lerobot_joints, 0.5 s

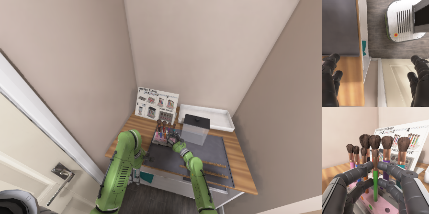R joints -4 -8 15 78 109 -37 -1, 620 -30 943, 82 58 1, 58 -82 0, 3, tips 19 -9 147, 18 10 146, -18 10 146, -18 -10 146. L joints -11 -57 96 78 119 152 117, 365 131 987, 3 -5 -100, -98 20 -4, 126, tips 18 74 147, 18 -74 147, -18 -74 147, -18 74 147. Torso joints 747. Base. Camera 118 5 1606, 78 5 -62, 6 -100 0
{"right_j1.pos": -3.8, "right_j2.pos": -7.8, "right_j3.pos": 15.1, "right_j4.pos": 77.7, "right_j5.pos": 108.9, "right_j6.pos": -37.1, "right_j7.pos": -1.3, "right_grip.pos": 3, "right_thumb_x.pos": 18.7, "right_thumb_y.pos": -9.1, "right_thumb_z.pos": 146.5, "right_index_x.pos": 18.4, "right_index_y.pos": 10.3, "right_index_z.pos": 146.2, "right_middle_x.pos": -18.4, "right_middle_y.pos": 9.8, "right_middle_z.pos": 145.9, "right_ring_x.pos": -18.4, "right_ring_y.pos": -9.7, "right_ring_z.pos": 146.1, "left_j1.pos": -11.2, "left_j2.pos": -57.0, "left_j3.pos": 95.9, "left_j4.pos": 77.8, "left_j5.pos": 119.0, "left_j6.pos": 152.2, "left_j7.pos": 117.0, "left_grip.pos": 100, "left_thumb_x.pos": 18.4, "left_thumb_y.pos": 74.0, "left_thumb_z.pos": 146.6, "left_index_x.pos": 18.4, "left_index_y.pos": -74.1, "left_index_z.pos": 146.5, "left_middle_x.pos": -18.4, "left_middle_y.pos": -74.1, "left_middle_z.pos": 146.5, "left_ring_x.pos": -18.4, "left_ring_y.pos": 74.1, "left_ring_z.pos": 146.5, "t1.pos": 746.9, "forward.pos": 0.0, "left.pos": 0.0, "turn_left.pos": 0.0}

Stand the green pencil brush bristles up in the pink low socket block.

{"right_j1.pos": -3.8, "right_j2.pos": -7.6, "right_j3.pos": 14.8, "right_j4.pos": 77.5, "right_j5.pos": 109.3, "right_j6.pos": -37.2, "right_j7.pos": -1.9, "right_grip.pos": 0, "right_thumb_x.pos": 18.7, "right_thumb_y.pos": -10.1, "right_thumb_z.pos": 146.5, "right_index_x.pos": 18.4, "right_index_y.pos": 10.3, "right_index_z.pos": 146.2, "right_middle_x.pos": -18.4, "right_middle_y.pos": 9.8, "right_middle_z.pos": 145.9, "right_ring_x.pos": -18.4, "right_ring_y.pos": -9.8, "right_ring_z.pos": 146.1, "left_j1.pos": -11.2, "left_j2.pos": -57.0, "left_j3.pos": 95.9, "left_j4.pos": 77.7, "left_j5.pos": 119.0, "left_j6.pos": 152.2, "left_j7.pos": 117.0, "left_grip.pos": 100, "left_thumb_x.pos": 18.4, "left_thumb_y.pos": 74.0, "left_thumb_z.pos": 146.6, "left_index_x.pos": 18.4, "left_index_y.pos": -74.1, "left_index_z.pos": 146.5, "left_middle_x.pos": -18.4, "left_middle_y.pos": -74.1, "left_middle_z.pos": 146.5, "left_ring_x.pos": -18.4, "left_ring_y.pos": 74.1, "left_ring_z.pos": 146.5, "t1.pos": 746.9, "forward.pos": 0.1, "left.pos": 0.0, "turn_left.pos": 0.0}
